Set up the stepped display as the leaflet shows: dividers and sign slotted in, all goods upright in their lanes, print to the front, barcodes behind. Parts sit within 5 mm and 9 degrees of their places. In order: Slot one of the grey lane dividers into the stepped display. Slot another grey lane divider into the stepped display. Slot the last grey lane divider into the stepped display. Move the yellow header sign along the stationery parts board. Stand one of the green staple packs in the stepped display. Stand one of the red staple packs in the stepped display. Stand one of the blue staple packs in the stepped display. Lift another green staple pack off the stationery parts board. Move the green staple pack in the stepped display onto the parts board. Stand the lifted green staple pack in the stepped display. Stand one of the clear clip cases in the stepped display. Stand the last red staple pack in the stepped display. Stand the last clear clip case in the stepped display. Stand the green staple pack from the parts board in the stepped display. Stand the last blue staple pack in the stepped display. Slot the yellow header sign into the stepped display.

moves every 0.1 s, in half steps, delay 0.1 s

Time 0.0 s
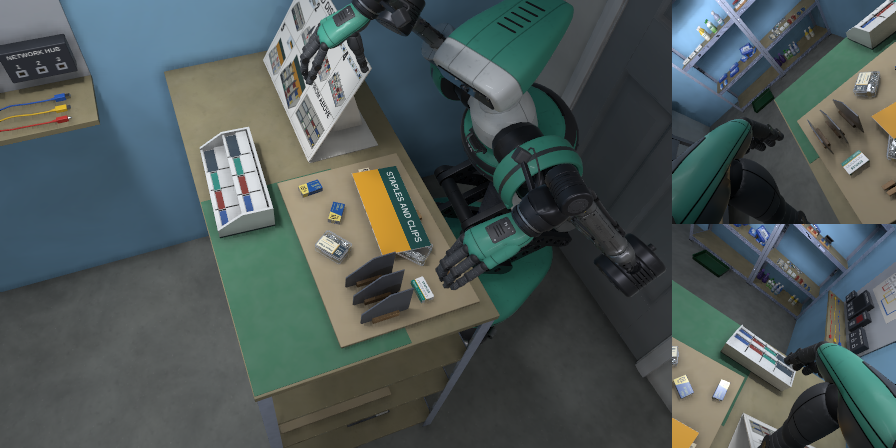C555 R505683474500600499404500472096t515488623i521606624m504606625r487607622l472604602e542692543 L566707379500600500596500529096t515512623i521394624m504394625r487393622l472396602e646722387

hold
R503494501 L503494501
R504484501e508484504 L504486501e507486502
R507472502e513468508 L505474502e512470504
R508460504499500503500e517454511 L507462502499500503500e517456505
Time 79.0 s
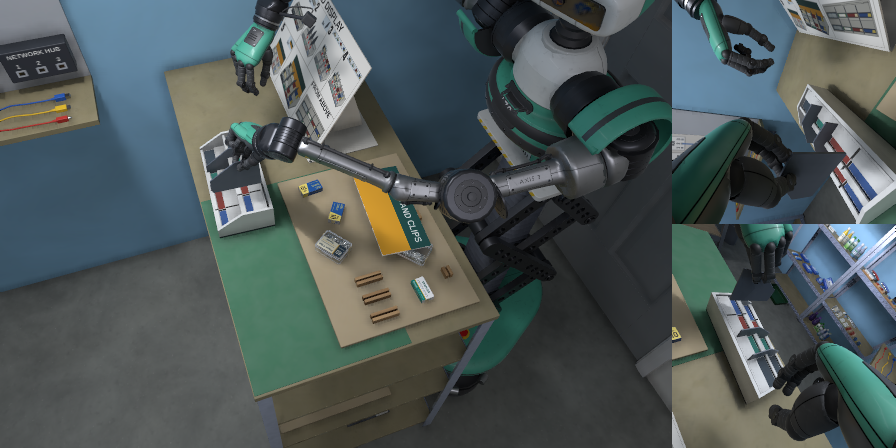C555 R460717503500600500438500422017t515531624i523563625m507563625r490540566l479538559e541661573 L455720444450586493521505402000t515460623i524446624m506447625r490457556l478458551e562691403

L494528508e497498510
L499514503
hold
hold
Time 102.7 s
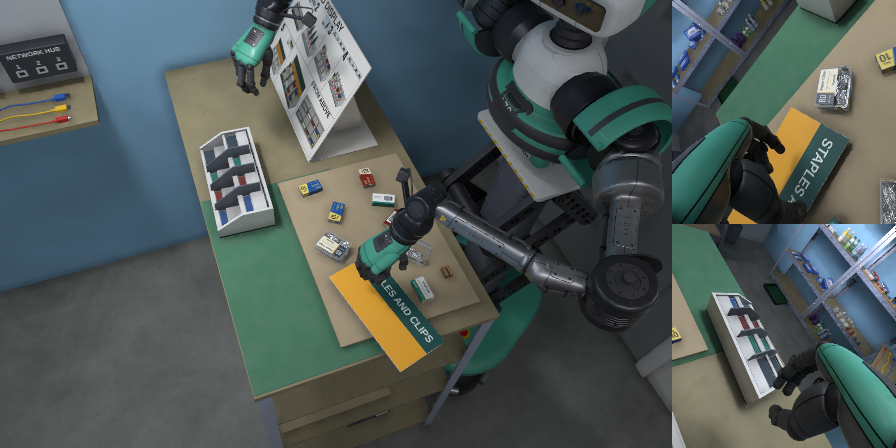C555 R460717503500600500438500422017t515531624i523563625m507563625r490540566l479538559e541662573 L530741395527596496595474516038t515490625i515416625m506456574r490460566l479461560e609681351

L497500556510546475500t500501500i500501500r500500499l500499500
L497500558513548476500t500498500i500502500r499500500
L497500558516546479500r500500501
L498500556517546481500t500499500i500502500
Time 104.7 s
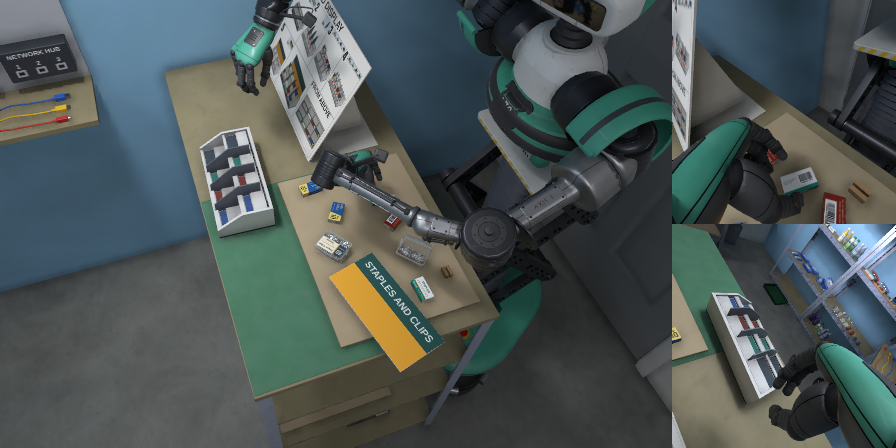C555 R460717503500600500438500422017t515531624i523563625m507563625r490540566l479538559e541662573 L530744452550587496494499400026t515482624i515425625m506456574r490460566l479461560e572700386

hold
hold
L500502500
L499522503
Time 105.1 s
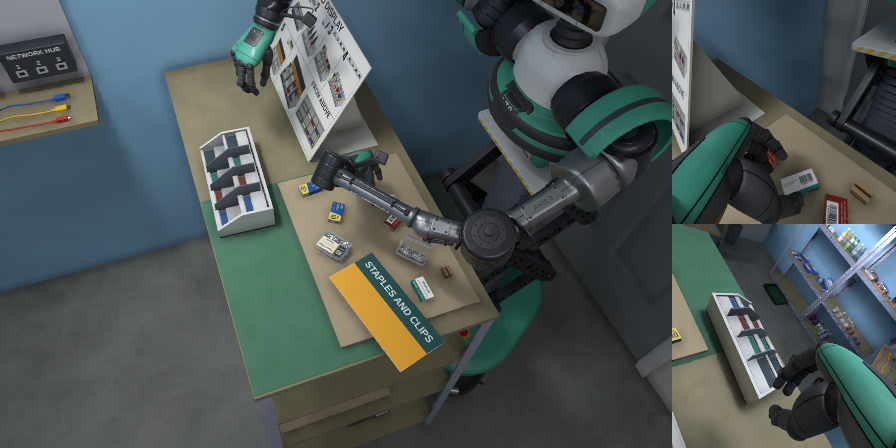C555 R460717503500600500438500422017t515531624i523563625m507563625r490540566l479538559e541662573 L530744452550587497493501400026t515482624i515425625m506456574r490460566l479461560e572700386

L497540503
L499546503
L499542503
L500534500498500501500
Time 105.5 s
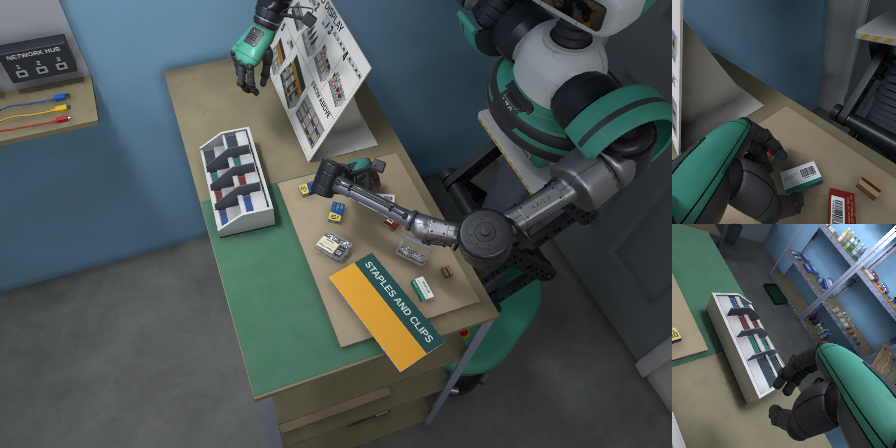C555 R460717503500600500438500422017t515531624i523563625m507563625r490540566l479538559e541662573 L530752453550587497493501400026t515482624i515425625m506456574r490460566l479461560e572703388

L502524499e498502505
L500512500e498498501
hold
hold
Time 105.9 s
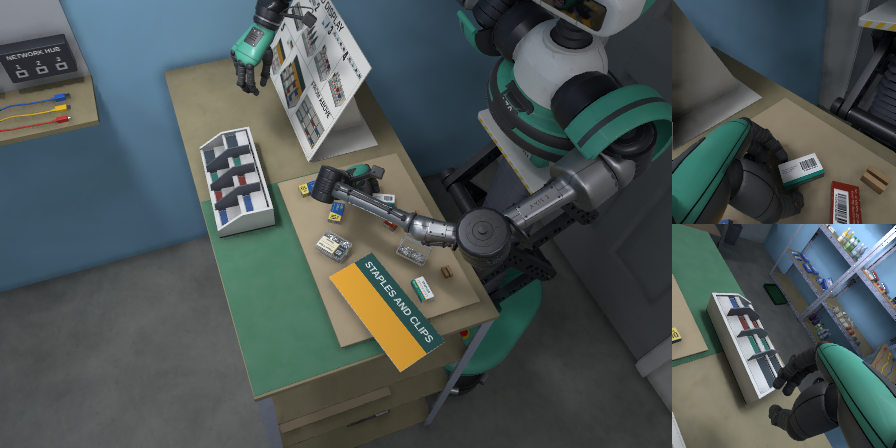C555 R460717503500600500438500422017t515531624i523563625m507563625r490540566l479538559e541662573 L529757453550587496493500400026t515482624i515425625m506456574r490460566l479461560e572704390

hold
Lt500497500i499503500
L502500499t500494500i499505500
Li500505500
Lt500495500i500506500
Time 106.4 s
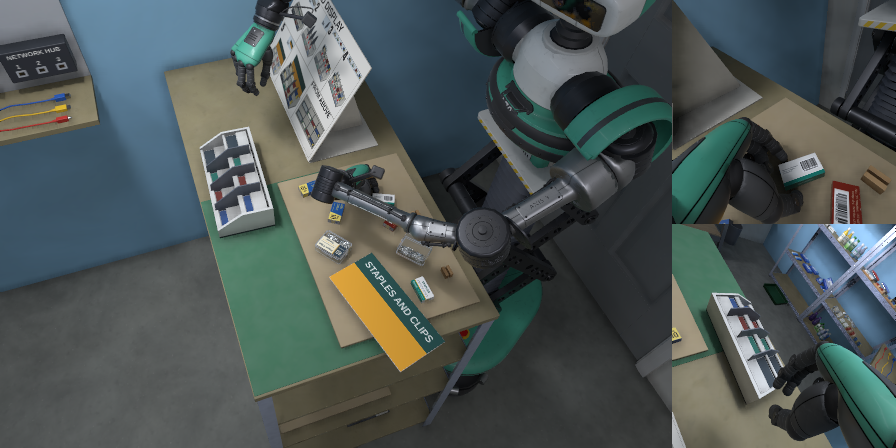C555 R460717503500600500438500422017t515531624i523563625m507563625r490540566l479538559e541662573 L529757453550587497493500400022t515479624i515427626m506456574r490460566l479461560e572704389

Lt500496500i500506500
Lt500496500i500506500
Lt500496500i500506500
Li501505499r500500499
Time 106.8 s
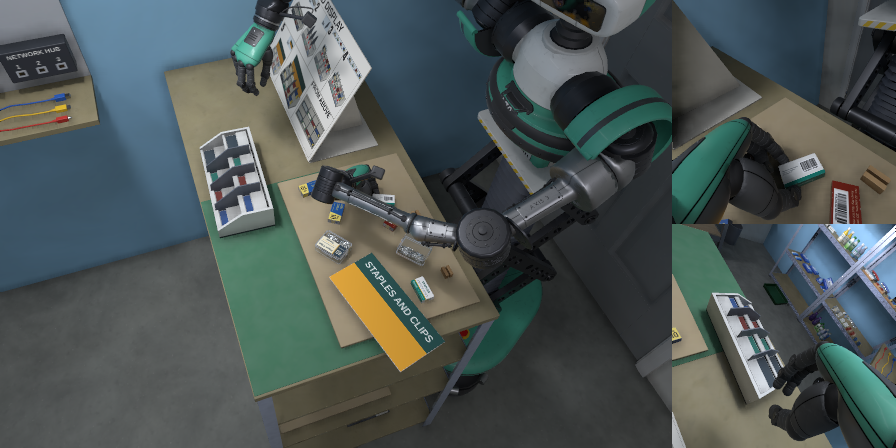C555 R460717503500600500438500422017t515531624i523563625m507563625r490540566l479538559e541662573 L529757453550587497493500400014t515474625i515433626m506456574r490460566l479461560e572704389

Lt501492498i502509497m500500498r500500497l501499498
Lt501487496i502513496m500500497
Lm500500497r500500497l501500497
Lt501485496i501513496m500500497r500500497l501500497
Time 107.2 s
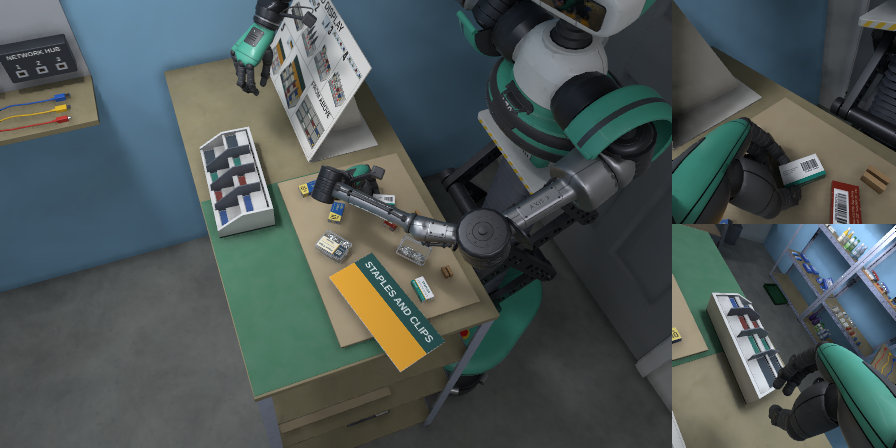C555 R460717503500600500438500422017t515531624i523563625m507563625r490540566l479538559e541662573 L529757453550587496493500400013t515474625i516435625m506456573r490460564l479461558e572704389

Lt501486497m500500497r500500497
Lm500500497r500500497l500500498
Lm500500497r500500497l500500498
R502500499499502498500t500497500i500503500m500503500 L500496500
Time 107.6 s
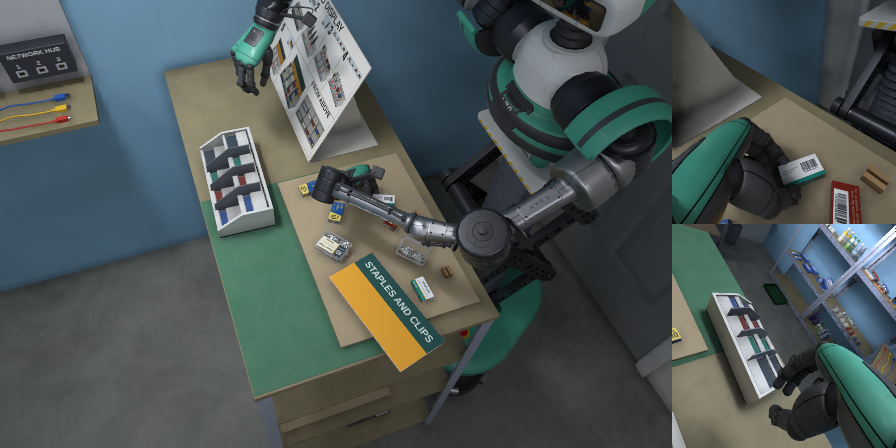C555 R460717503500600500438500422017t515531624i523563625m507563625r490540566l479538559e541662573 L530757453550587496493500400013t515473624i515435625m506456569r490460561l479461555e572704389

R506500492497506492500t500496500i500504500m500504500 L500480500m500500497r500499497l500499498
R512500485495512485500 L498460501
R516500479492518477500 L494442502501494504500m500500497l500499498
R519500476491522474500 L490434501503484508500
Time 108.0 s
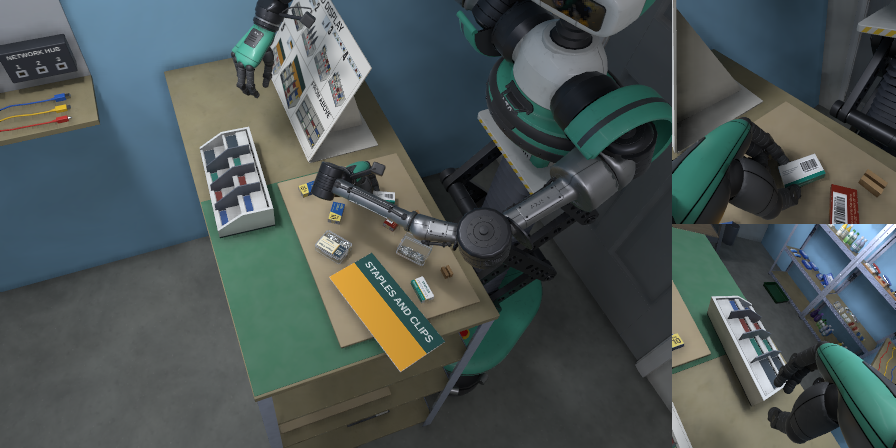C555 R461717501506600497434502425024t515527624i523567625m507567625r490540566l479538559e540662572 L529753453550587496493500400013t515473624i515435625m506456565r490459557l479460553e571703389

R520500472490524472500 L480442503505472513500m500499498r499499499l500499499
R520500472490526472500 L474456505507462519500e524486453
R522502471491526469500 L470468504510456522500e531492451
R522502473491526469500 L468474505511454524500r500498499
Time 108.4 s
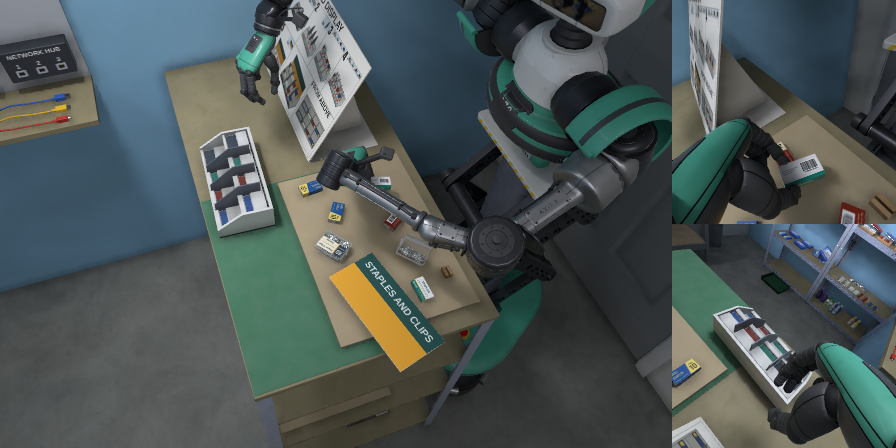C555 R466717495524596488423511437025t515527624i523567625m507567625r490540566l479538559e538661569 L525741454541591507512503401013t515473624i515435625m507455563r490458556l478459551e575699381

R522502471494526470500 L467478508512454523500
R522504473494526470500 L467480508512454523500
R522502473494526470500 L468480507514454523500
R522502473496526470500 L468480507517454524500
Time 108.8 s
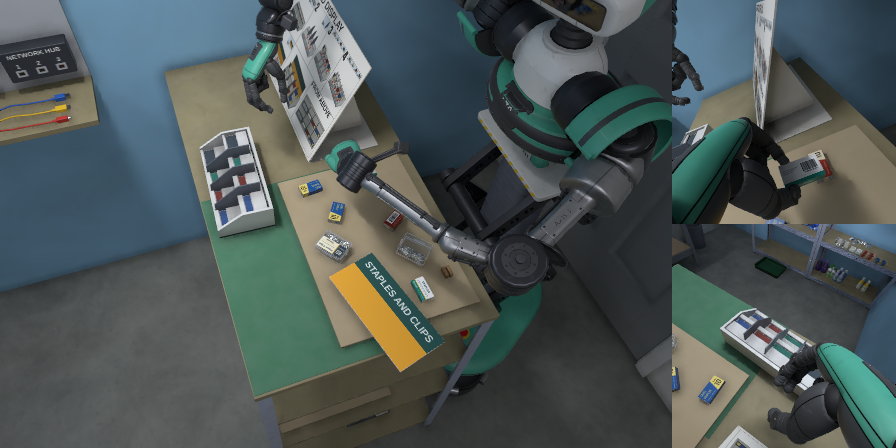C555 R472718488543587475416528453025t515527624i523567625m507567625r490540566l479538559e536660566 L516736456516595527546516413013t515473624i515435625m507455563r490457556l478459551e584700370

R524502472498526469500 L469482509517454524500
R524502470498528469500 L469482509519456523500
R522504473498528471500 L469482509519456525500
R522504473500526470500 L470482511521458524500
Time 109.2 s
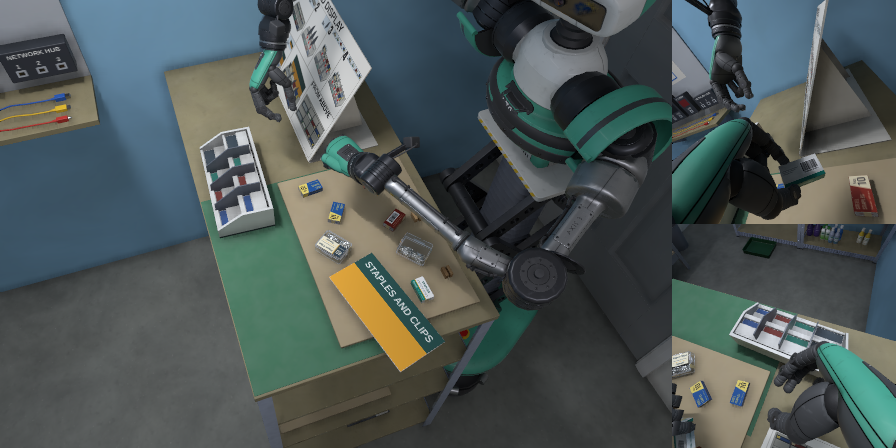C555 R477718482554576465416544468025t515527624i523567625m507567625r490540566l479538559e535659564 L509732458493592538566533432013t515473624i515435625m507455563r490457556l478459551e589701366

R524502472500526470500 L471480514524460526500
R524502472501526472500 L469480515524460526500
R523504475501524474500 L469482515522462526500
R519502481503522478500 L470482513521464524500
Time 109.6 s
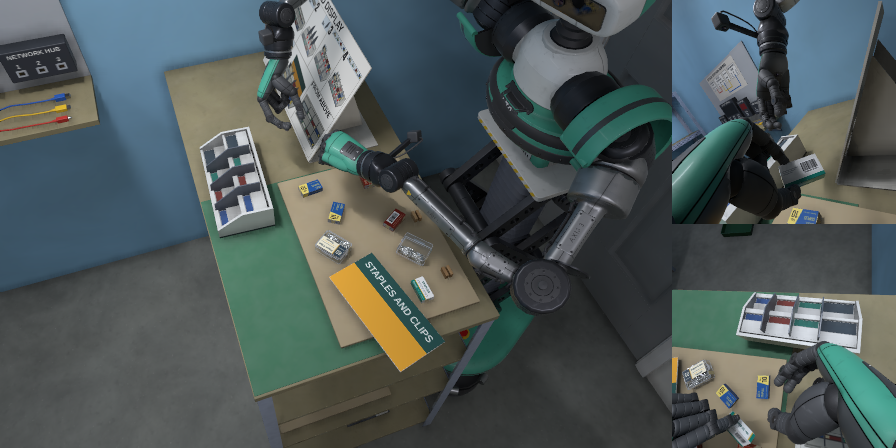C555 R482718476561564453423562484025t515527624i523567625m507567625r490540566l479538559e533659561 L501727460464581546574555461013t515473624i515435625m507455563r490457556l478459551e595712368

R514500486502516482500 L478486510517472517500e528582562
R509498490500508489500 L485494505510480511500e519552546
R504500494501504496500e497506499 L490498501505488507500
Re499510503
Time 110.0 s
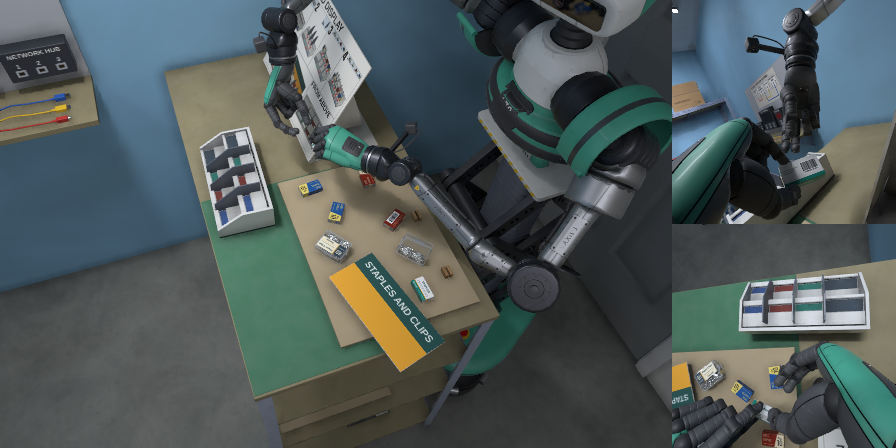C555 R485719472563557447430571494025t515527624i523567625m507567625r490540566l479538559e533658560 L495724462445570546572567483013t515473624i515435625m507455563r490457556l478459551e600728380

hold
hold
hold
hold
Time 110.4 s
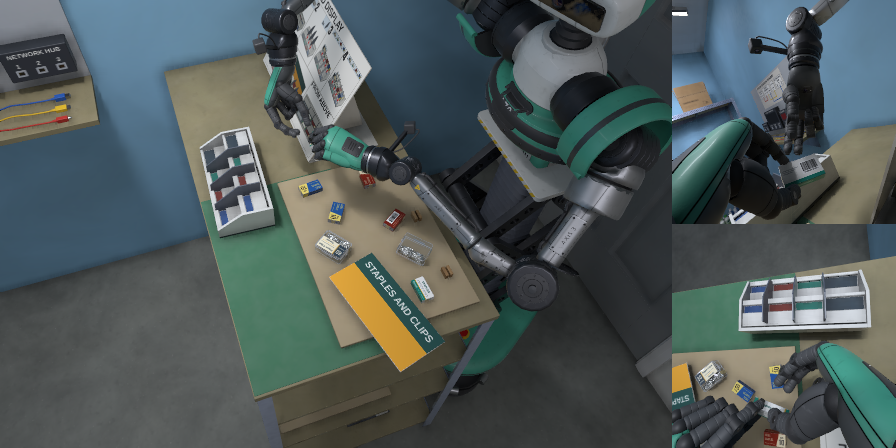C555 R485719472562557446430572495025t515527624i523567625m507567625r490540566l479538559e532659560 L495724461443569545572568486013t515473624i515435625m507455563r490457556l478459551e600730382

R513506493
R526512484501502502500
R531516480
R528516482
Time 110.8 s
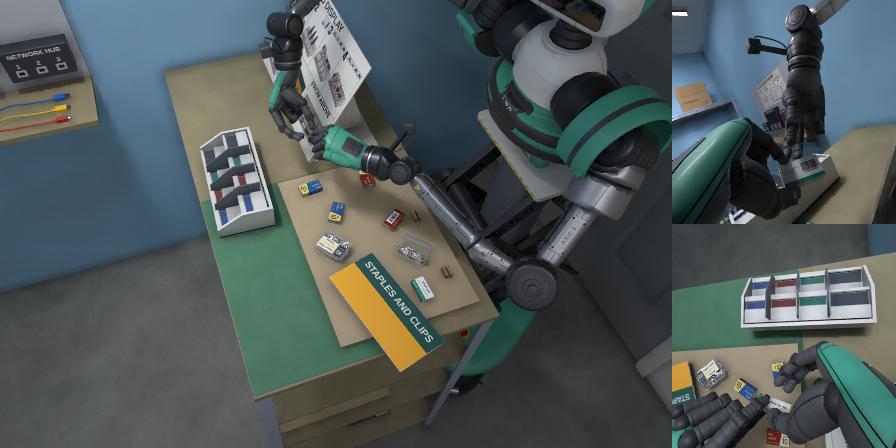C555 R489720470562557446430571495025t515527624i523567625m507567625r490540566l479538559e533659561 L495724461443569545572568486013t515473624i515435625m507455563r490457556l478459551e600730382

R522518484
R517514488
R508508493
hold
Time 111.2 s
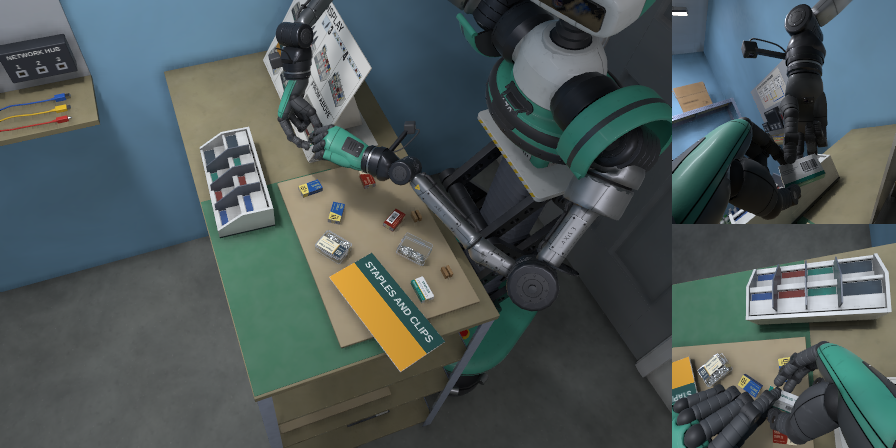C555 R493724467562557446430571496025t515527624i523567625m507567625r490540566l479538559e533660561 L495724461443569545572568486013t515473624i515435625m507455563r490457556l478459551e600730382

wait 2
Rt500504500i500495500m500495500
hold
Rt500504500i500495500m500495500
Rt500503500i500495500m500494500
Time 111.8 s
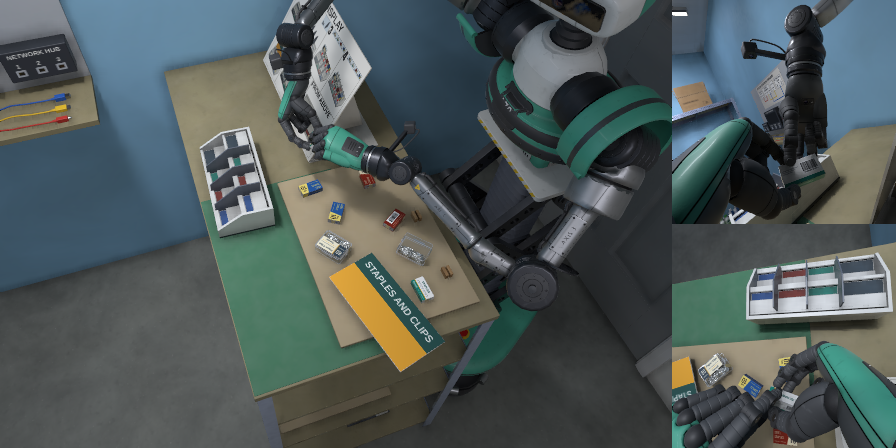C555 R493724467561557446430571496019t515530624i523564626m507564626r490540566l479538559e533660561 L495724461443569545572568486013t515473624i515435625m507455563r490457556l478459551e600730382

Rt500503501i500497500m500499500
Rt500503500i500500499
Rt500505500i500501499
Rt500506500
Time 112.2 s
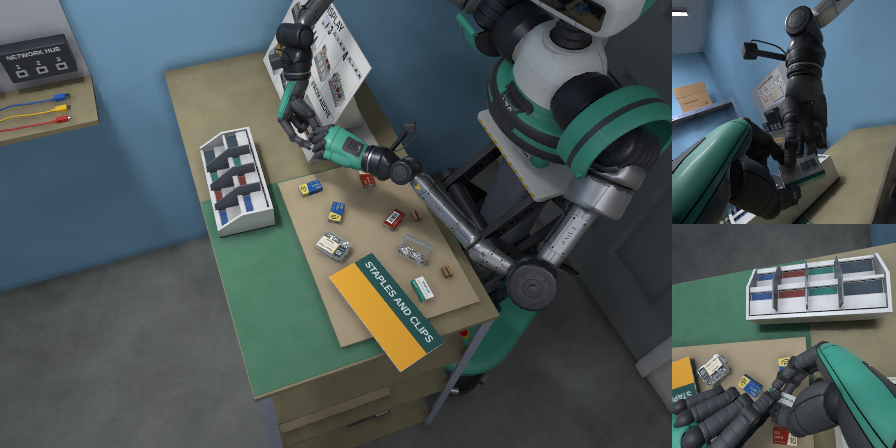C555 R493724467561557446430571496013t515533625i524561626m507562626r490540566l479538559e533660561 L495724461443569545572568485013t515474625i515435625m507455563r490457556l478459551e600730382

hold
Rt500502499i500499500m500497499
Rt501506497i499496499m499494498r500500498l500501499
Rt501511496i499493498m499492497r500500497l501500497
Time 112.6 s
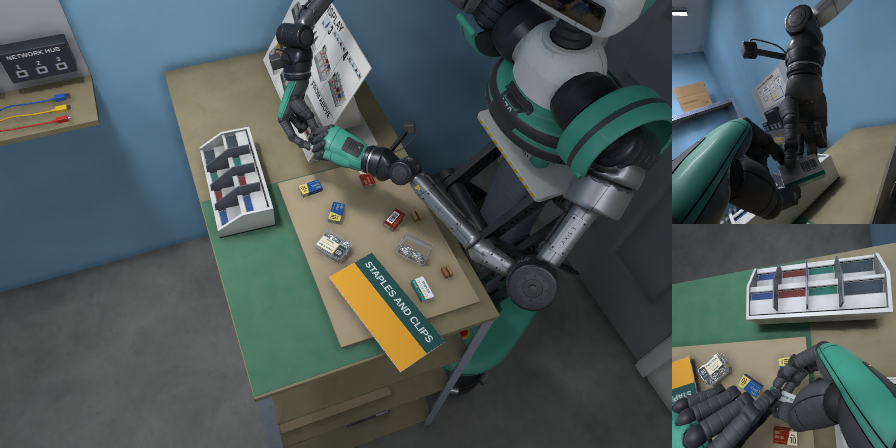C555 R493724467562557446430571496011t515537625i524563625m507563626r490540566l479538559e533660561 L495724461443569545572568485013t515474625i515435625m507455563r490457556l478459551e600730382

Rt501512496r500500497l501501497
Rm500493497r500500497
Rr500500497l500500498
Rr500500497l500500498
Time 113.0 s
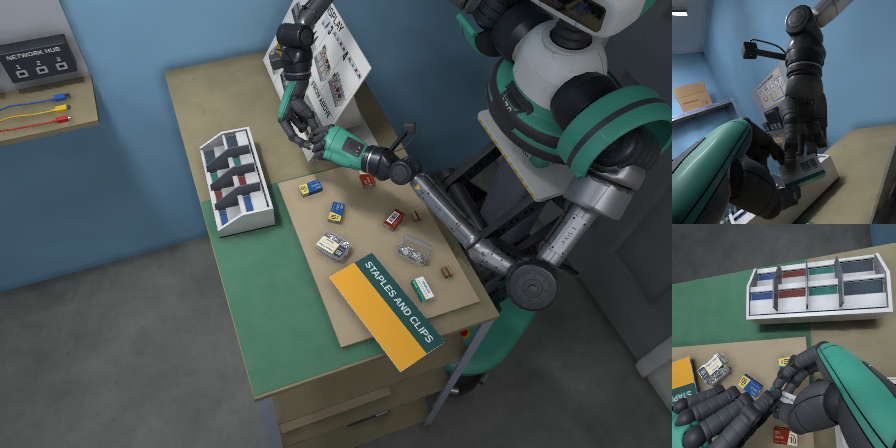C555 R493724467561557446430571496009t515537624i524562625m506561626r490540562l479539556e533660561 L495724461443569545572568486013t515473625i515435625m507455563r490457556l478459551e600730382

Rr500500497l500500498
Lt501493499i501506499
Rr500501497l500501498 Lt500501500i500501500
Li500499500
Lt500501500i500499500
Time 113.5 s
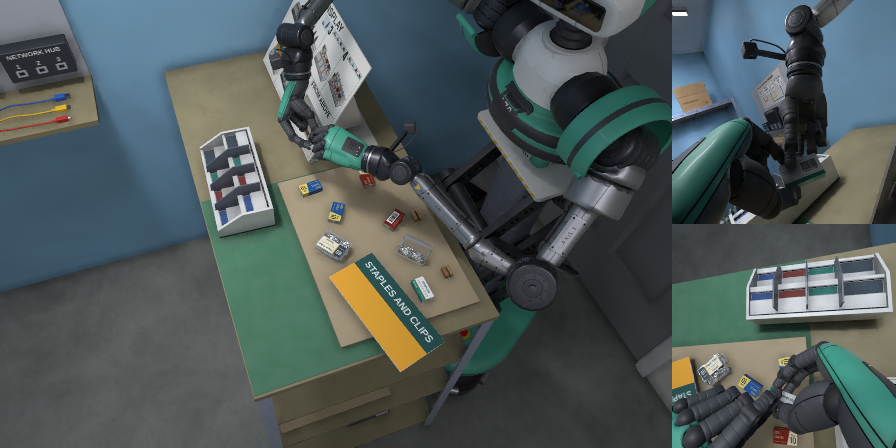C555 R493724467561557446430571496009t515537624i524562625m506561625r490541558l479540553e533660561 L495724461443569545572568486015t515475625i515434626m507455563r490457556l478459551e600730382

Rr499501499l500501499 Lt500502500i500498500
Lt500503500i500497500
Lt500508500i500492500m500501504r500502504l500500502
Rr500502499l500501499 Lt500512500i500487500m500501506l500501503
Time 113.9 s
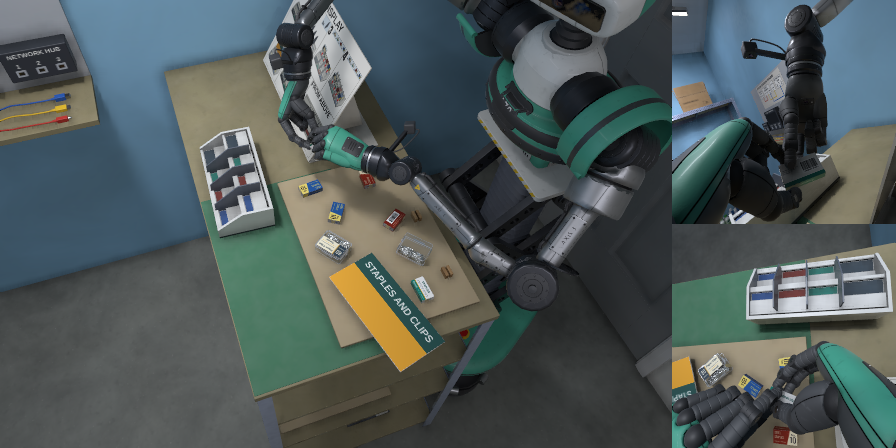C555 R493724467561557446430571496009t515537624i524561625m506561625r490542557l478541551e533660561 L495724461443569545572568486019t515477625i515431626m507455563r490457556l478459551e600730382

Lt500515500i500484500m500500506r500502507l501502506
Lm500500506r500500504
Lm500500505r500500504l500500503
Lm500500504l500500502
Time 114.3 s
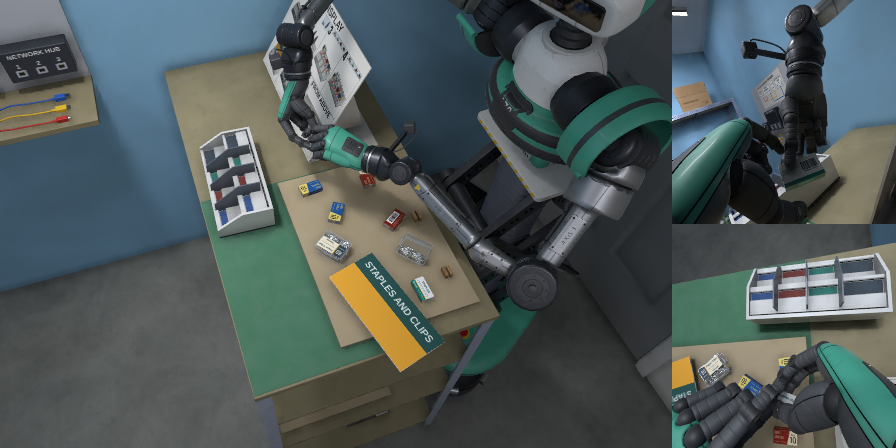C555 R493724467561557446430571496009t515537624i524561625m506561625r490543556l478542551e533660561 L495724461443569545572568486042t515493625i515414626m507456571r490459563l479461557e600730382

Lr500500502
hold
R497496503 L509492495r500501501l501500501
R488490508501500502500 L523478486498502501500r500501501
R475486513500498506500 L533478484489504500500
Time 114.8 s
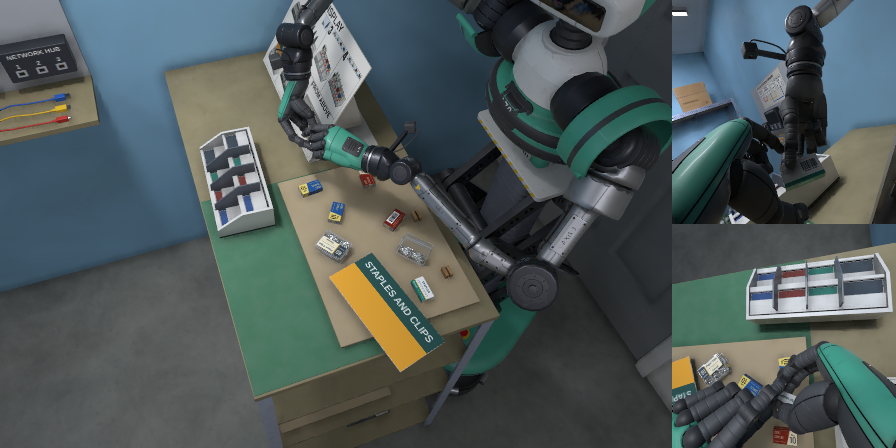C555 R493724467562557446430571496009t515537624i524561625m506561625r490543556l478542551e533660561 L495724461443569545572568485044t515494625i515413626m507456574r490459565l479461559e601730381

R462488511499494515500e498494494 L537490491476506498500
R450496507497490527500e498496494 L541510502463512498500
R437502503496486536500e495504493 L541526513453516498500
R432508501498486541500e492508490 L540538518448520497500
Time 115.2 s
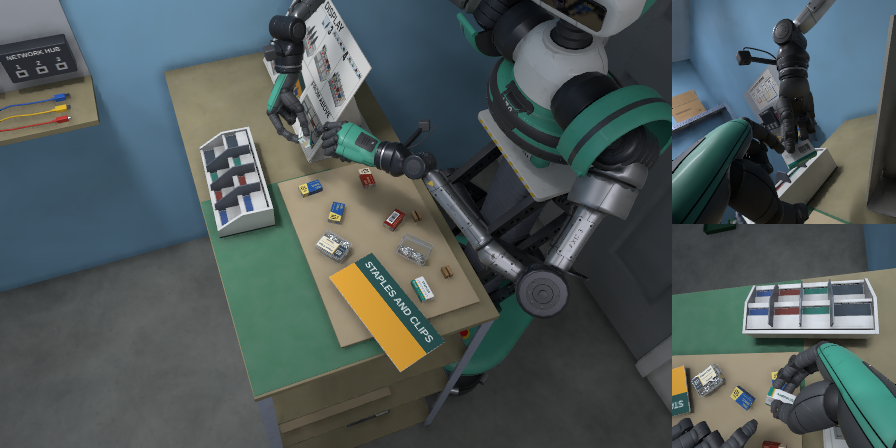C555 R485722469557563448423563492009t515537624i524561625m506561625r490543556l478542551e533659560 L503722459446576536571565471044t515494625i515413626m507456574r490460566l479461559e601724374

R430506499498486543500e491504486 L539538520448524497500
R429508497501484544500 L542538521448526497500
R429510497501486546500 L542538521451528498500
R431510497503488545500 L542540521453532498500
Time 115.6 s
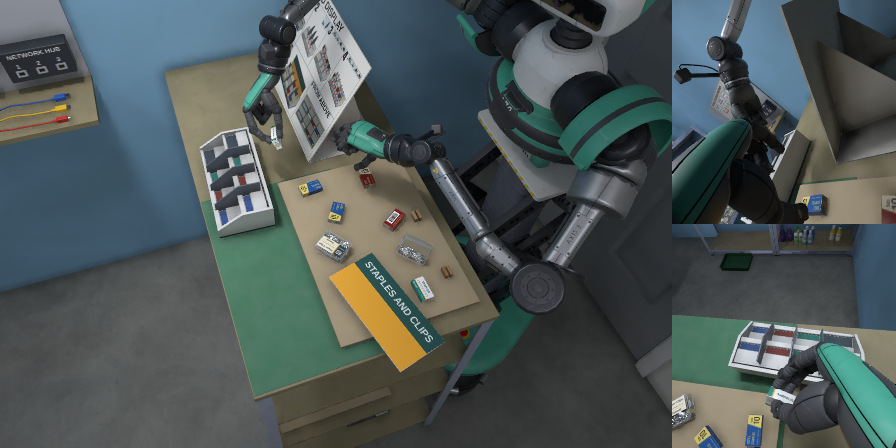C555 R469724469542578453409537481009t515537624i524561625m506561625r490543556l478542551e531661557 L512730463451586513564546439044t515494625i515413626m507456574r490460566l479461559e595715370

R434510498505488545500 L541540519453534498500
R440514498505490538500 L541538519454534497500
R451520498504492530500 L539538520458534496500
R463522498503496520500 L533532516465530497500
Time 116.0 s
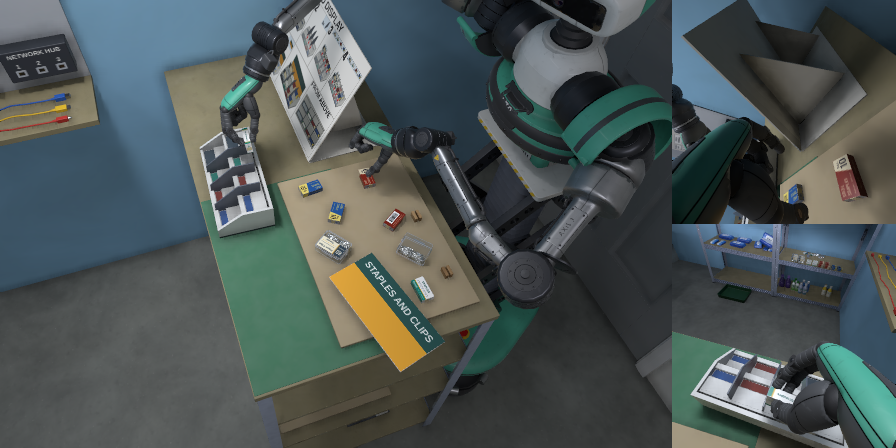C555 R454727469520589459404509473009t515537624i524561625m506561625r490543556l478542551e528663554 L520739467453588494546519414044t515494625i515413626m507456574r490460566l479461559e588708371

R478518499501498510500e493506486 L525524510476524498500
R489512500 L515514507487514498500
L507504502493506498500
R502500499501502502500 L503500501
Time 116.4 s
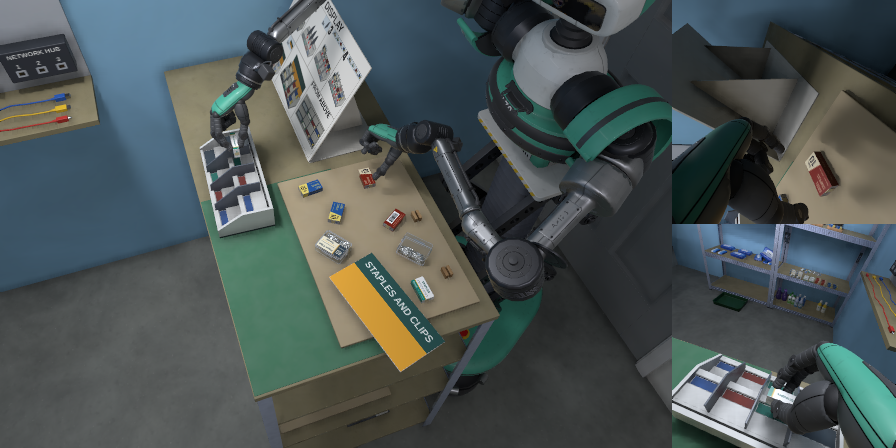C555 R448731469513591460404501470009t515537624i524561625m506561625r490543556l478542551e527665551 L526744469452586485531501405044t515494625i515413626m507456574r490460566l479461559e583705374

R502498499
hold
hold
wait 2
Le510526505
